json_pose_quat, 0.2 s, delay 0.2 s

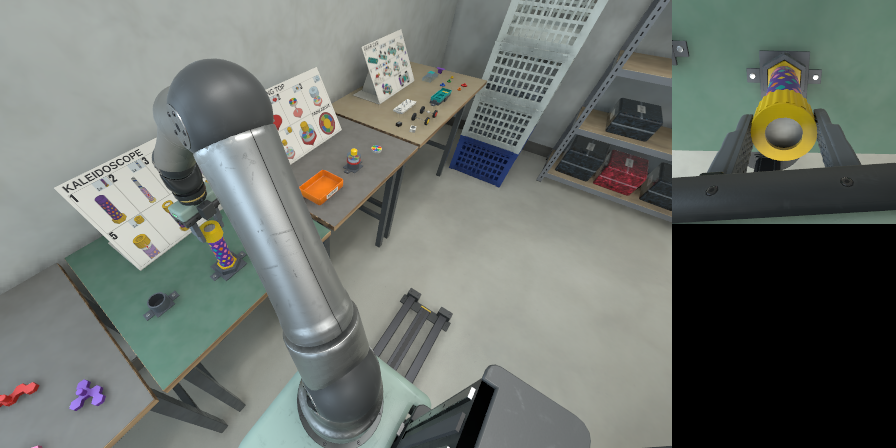R 540 -81 972, 0 0 -100, 11 -99 0, 51. Base. Camera -19 89 1537, 41 -52 -75, -79 -62 0
{"arm": {"position": [0.540, -0.081, 0.972], "rotation": [0.001, -0.999, -0.054, 0.002], "gripper": 0.051}, "base": [0.000, 0.000, 0.000]}

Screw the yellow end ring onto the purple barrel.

{"arm": {"position": [0.540, -0.082, 0.971], "rotation": [0.001, -0.931, 0.365, 0.000], "gripper": 0.045}}
